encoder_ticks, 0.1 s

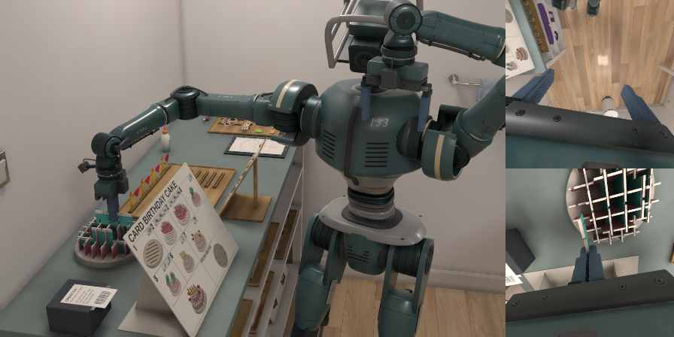R joints 80 83 -87 79 -90 83 66, 404 -572 150, 0 0 -100, -94 -35 0, 2. L joints 159 35 -113 96 -34 106 -123, 314 161 540, 0 0 -100, 0 100 0, 110. Torso joints 479. Base. Camera 1517 576 1001, -77 -48 -42, -53 85 -1
2955,2991,1062,2951,1026,2990,2801,2,3862,2449,761,3138,1662,3256,650,110,479,0,0,2048

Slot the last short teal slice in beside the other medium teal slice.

2955,2987,1062,2942,1026,2991,2796,0,3862,2449,761,3138,1662,3256,650,110,479,0,0,2048
